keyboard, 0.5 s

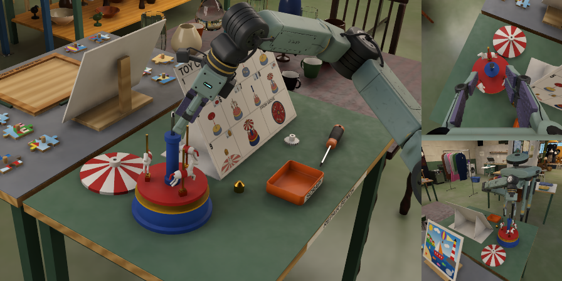R -31 591 1047, -46 88 10, 21 -1 98, 52. Base. Camera 835, 2 52 85, 100 -4 0

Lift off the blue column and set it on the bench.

> a14 f30 w4
